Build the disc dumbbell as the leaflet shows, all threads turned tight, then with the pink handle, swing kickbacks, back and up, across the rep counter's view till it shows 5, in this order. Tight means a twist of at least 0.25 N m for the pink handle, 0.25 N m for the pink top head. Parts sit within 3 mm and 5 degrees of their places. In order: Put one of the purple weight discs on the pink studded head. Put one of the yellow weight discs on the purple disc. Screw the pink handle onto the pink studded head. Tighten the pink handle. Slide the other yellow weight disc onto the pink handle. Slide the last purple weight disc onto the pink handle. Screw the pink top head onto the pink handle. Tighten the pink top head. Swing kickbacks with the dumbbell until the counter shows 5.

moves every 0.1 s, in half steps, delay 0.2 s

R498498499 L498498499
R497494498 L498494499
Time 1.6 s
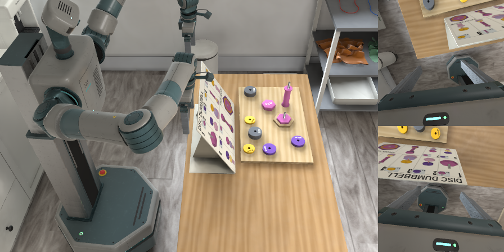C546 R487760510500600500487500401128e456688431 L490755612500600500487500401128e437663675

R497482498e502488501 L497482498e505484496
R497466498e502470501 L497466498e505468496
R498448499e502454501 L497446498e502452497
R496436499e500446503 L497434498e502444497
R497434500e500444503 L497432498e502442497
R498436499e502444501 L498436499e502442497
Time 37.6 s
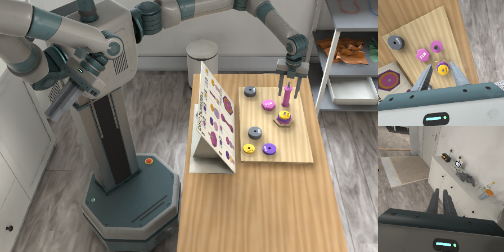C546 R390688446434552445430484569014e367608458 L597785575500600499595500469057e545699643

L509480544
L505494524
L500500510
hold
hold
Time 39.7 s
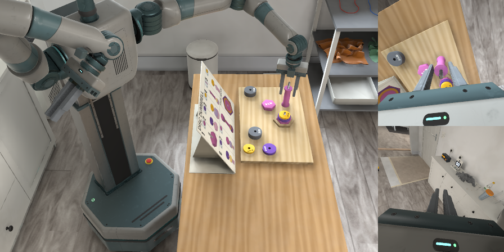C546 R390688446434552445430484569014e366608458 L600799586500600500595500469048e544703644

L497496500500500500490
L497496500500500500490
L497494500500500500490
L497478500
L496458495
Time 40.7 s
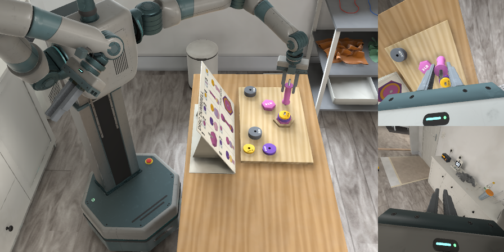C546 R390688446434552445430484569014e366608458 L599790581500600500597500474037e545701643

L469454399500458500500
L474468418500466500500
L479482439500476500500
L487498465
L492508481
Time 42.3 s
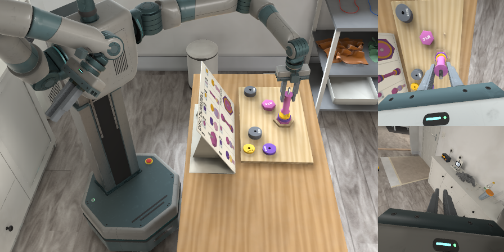C546 R390688446434552445430484569014e366608458 L593785559500600500600500504037e550700631

L497508500
L497504500
hold
L497498500
hold
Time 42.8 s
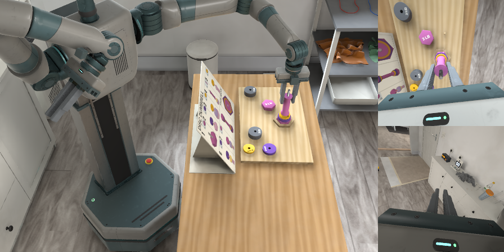C546 R390688446434552445430484569014e366608458 L593787559500600500600500504037e550701630

hold
L497496500500548497500
L497496500501594498500
L497496500500634500500e502500494
L497496500500648500500
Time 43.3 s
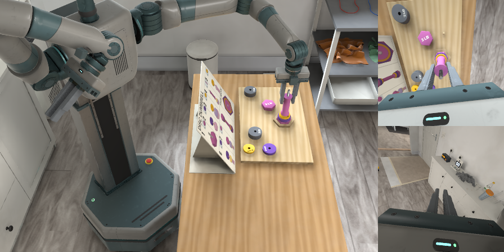C546 R390688446434552445430484569014e366608458 L593787559500600500599500485037e550701631

L497496500500654500500
L497496500500656500500e502496494
L497496500500658500500
L497496500500658500500
L497496500500658500500
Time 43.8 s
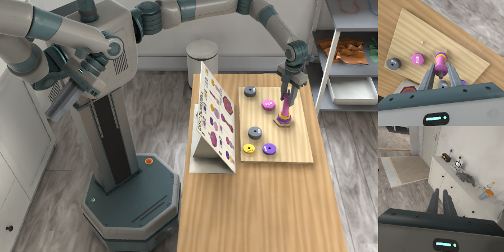C546 R390688446434552445430484569014e367607457 L593787559500600500538500407037e550701630

L497496500500658500500e500500500
L497496500500658500500
L497496500500658500500
L497496500500658500500e501498498
L498496499500658500500
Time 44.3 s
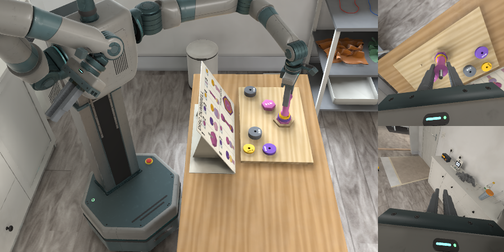C546 R390688446434552445430484569014e366608458 L593787559500600500436500423037e550701631

L498496499500658500500
L498496499500658500500
L498496499500658500500e502498494
L497496500500658500500
L497496500500658500500
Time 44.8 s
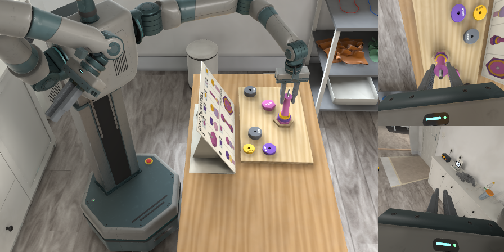C546 R390688446434552445430484569014e366608458 L593787559500600500402500519037e550701630

L497496500500658500500
L496496499500658500500e503500492
L496496499500658500500
L496496499500658500500
L496496499502658501500
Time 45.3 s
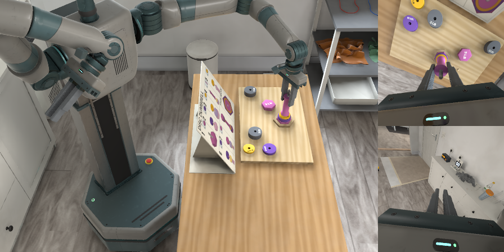C546 R390688446434552445430484569014e367608458 L593787559500600500470500596037e550701631

L496496499502658501500e502498494
L496496499500650500500
L497496500500610500500
hold
hold
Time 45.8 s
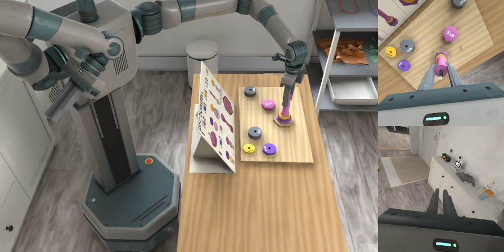C546 R390688446434552445430484569014e366608458 L593787559500600500565500576037e550701630

L497496500500510500500
hold
hold
hold
L497496500501454498515
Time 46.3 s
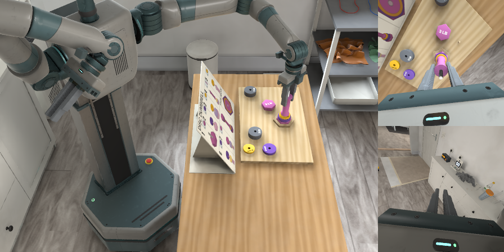C546 R390688446434552445430484569014e366608458 L593787559500600500574500567037e550701630

L497496500501408498500e502498494
L497496500500370500500
L497498500500356500500
L497498500500350500500
L496498502500348500500e501498498
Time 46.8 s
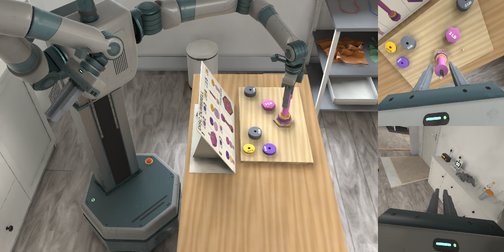C546 R390688446434552445430484569014e367608458 L593787559500600500526500597052e550701630

L496498502500348500500
L496498502500348500500
L497496500500348500500
L497498500500346500500e503498492
L497498500500346500500
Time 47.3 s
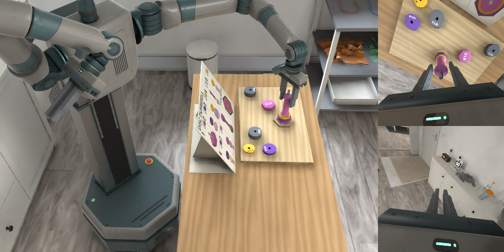C546 R390688446434552445430484569014e366608458 L593787559500600500430500572052e550701631

L498496499500346500500
L497496500500348500500
L497496500500348500500e503502492
L497496500500348500500
L497496500500348500500
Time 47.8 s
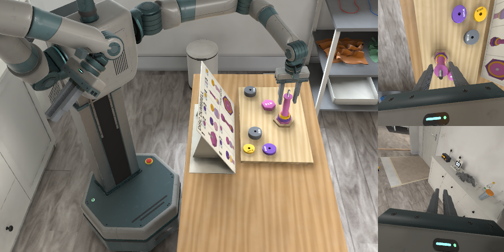C546 R390688446434552445430484569014e366608458 L593787559500600500403500475052e550701631

L497498500500348500500e503498492
L497498500500348500500
L497498500500348500500
L497496500500346500500
L497496500500346500500e503500492
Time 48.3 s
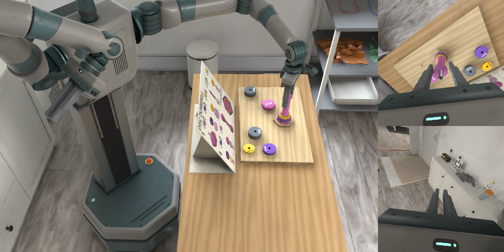C546 R390688446434552445430484569014e366608458 L593787559500600500472500404052e550701630

L497496500500346500500
L497498500500348500500
L497498500498348499500
L497498500498348499500e501498498
L497496500500348500500
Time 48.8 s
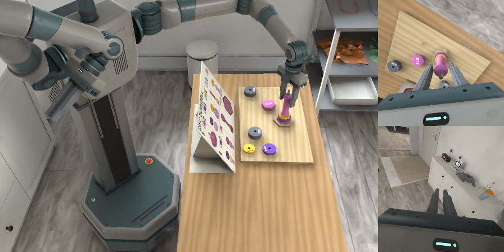C546 R390688446434552445430484569014e366608458 L593787559500600500569500427052e550701630

L497496500500348500500
L496496499500380500500
L497498500500426500500
hold
L497496500
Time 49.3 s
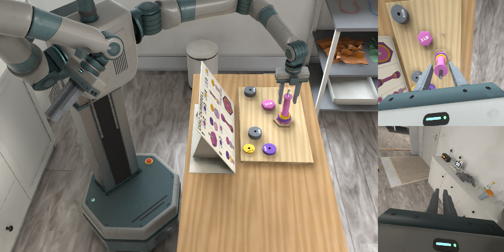C546 R390688446434552445430484569014e366608458 L593787559500600500600500509052e550701630

hold
hold
L497498500501546498460
L497498500501592498460e503496492
L497498500500630500460
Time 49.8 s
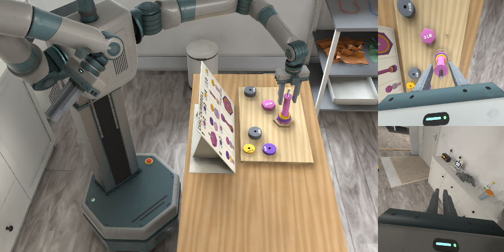C546 R390688446434552445430484569014e366608458 L593787559500600500600500509040e550701630

L497498500500644500500
L497498500500650500500
L497498500500652500500e502500494
L497498500500652500500
L497498500500652500500
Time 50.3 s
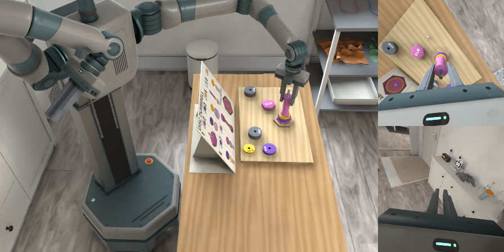C546 R390688446434552445430484569014e367608458 L593787559500600500566500425037e550701630

L497498500500652500500
L497498500500654500500e501498498
L497498500500654500500
L497498500500654500500
L497498500500652500500
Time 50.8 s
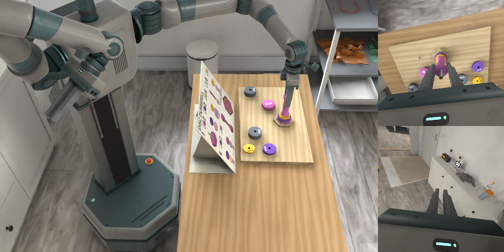C546 R390688446434552445430484569014e366608458 L593787559500600500469500405037e550701630

L497498500500652500500e503498492
L497498500500652500500
L497498500500652500500
L496498499500652500500
L496498499500654500500e503500492
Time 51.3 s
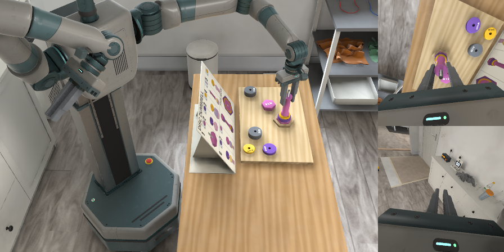C546 R390688446434552445430484569014e366608458 L593787559500600500402500479037e550701630

L496498499500654500500
L497498500500654500500
L497498500500652500500
L497498500500652500500e503500492
L497498500500652500500
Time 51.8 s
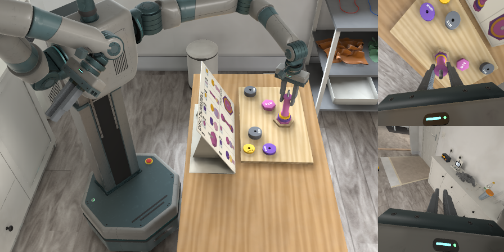C546 R390688446434552445430484569014e366608458 L593787559500600500432500574037e550701631

L497498500500652500500
L497498500500652500500
L497498500500654500500e503500492
L497498500500652500500
L497498500501620498500
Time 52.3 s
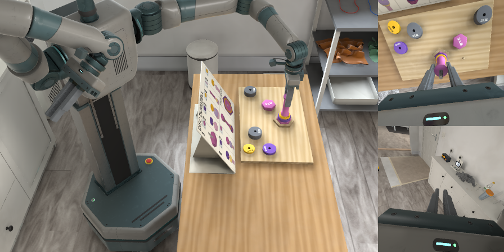C546 R390688446434552445430484569014e367608458 L593788559500600500529500596037e550701630

L497498500501574498500
hold
L497498500
L497498500500504500500
hold
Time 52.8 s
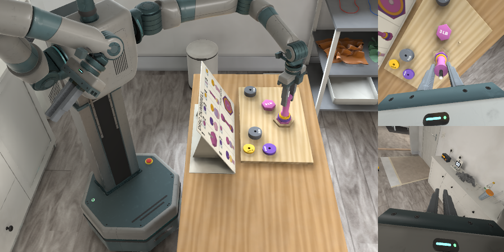C546 R390688446434552445430484569014e366608458 L593788559500600500573500568037e550701630

hold
L497498500500454500515
L497498500500408500500e503498492
L497498500500370500500
L497496500501356498500
L497496500501350498500
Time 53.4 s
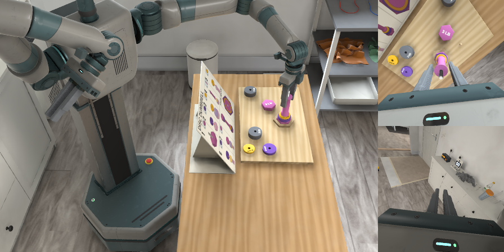C546 R390688446434552445430484569014e366608458 L593788559500600500552500585052e550701630

L497496500500348500500e501498498
L497498500498348499500
L497498500500348500500
L496496499500348500500
L496496499500348500500e502498494
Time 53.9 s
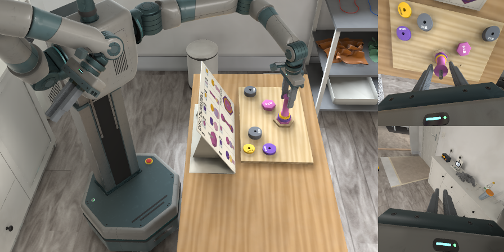C546 R390688446434552445430484569014e366608458 L593788559500600500455500589052e550701631

L497498500500348500500
L497498500500348500500
L497498500500346500500
L497496500500346500500e503500492
L497496500500348500500
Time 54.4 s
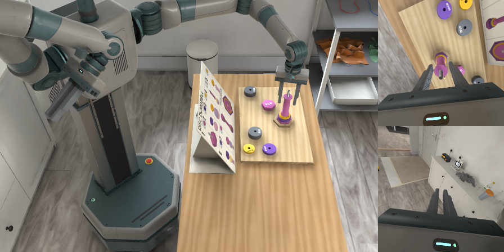C546 R390688446434552445430484569014e366608458 L593788559500600500400500507052e550701631

L497496500500348500500
L497496500500348500500e503500492
L497498500500348500500
L497498500500348500500
L497498500500348500500e503500492
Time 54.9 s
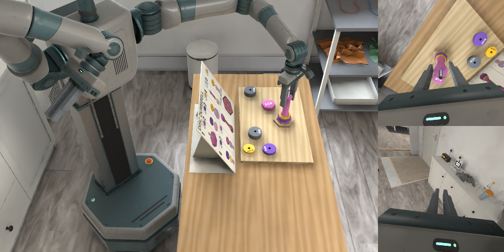C546 R390688446434552445430484569014e367608458 L593788559500600500444500417052e550701630

L497496500500346500500
L497496500500346500500
L497496500498348499500e501498498
L497498500498348499500
L497498500500348500500
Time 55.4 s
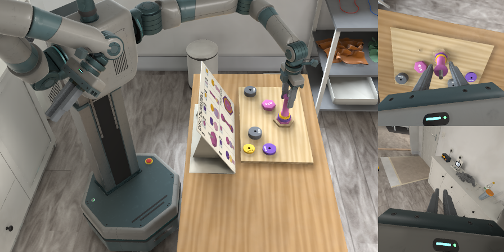C546 R390688446434552445430484569014e366608458 L593788559500600500543500410052e550701630

L497496500500348500500
L497496500500348500500e503500492
L497496500500380500500
L497498500500426500500
hold
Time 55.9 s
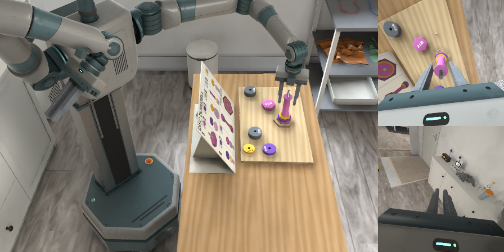C546 R390688446434552445430484569014e366608458 L593788559500600500600500491052e550701630

hold
hold
hold
L497496500501546498460
L496496499501592498460
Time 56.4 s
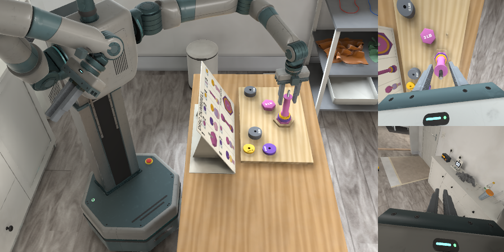C546 R390688446434552445430484569014e366608458 L593788559500600500599500514052e550701630

L497496500500630500463e502500494
L497496500500644500500
L497496500500650500500
L496496499500652500500
L497496500500652500500e503500492
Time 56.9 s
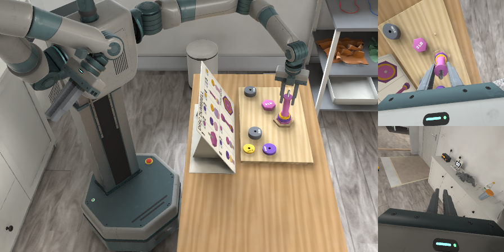C546 R390688446434552445430484569014e367607458 L593788559500600500586500449037e550701630

L497496500500652500500
L497496500500652500500
L496496499500652500500e503500492
L496496499500652500500
L496496499500654500500
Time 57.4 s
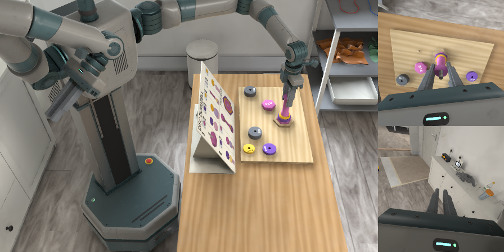C546 R390688446434552445430484569014e367607458 L593788559500600500500500400037e550701631

L497496500500654500500e503500492
L497496500500654500500
L497496500500652500500
L497496500500652500500e503500492
L497496500500652500500
